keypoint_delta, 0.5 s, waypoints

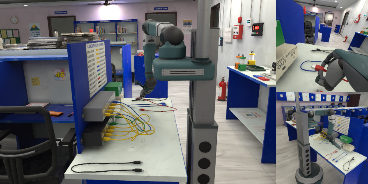R -1 472 1649, -50 84 20, 33 -3 94, 4, tips 18 33 107, 18 58 109, 6 45 63. Base. Camera 546, -1 24 97, 100 3 0

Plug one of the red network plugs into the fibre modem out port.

R497502501502500504499501496t502517490i504482488m500500500 B500500499
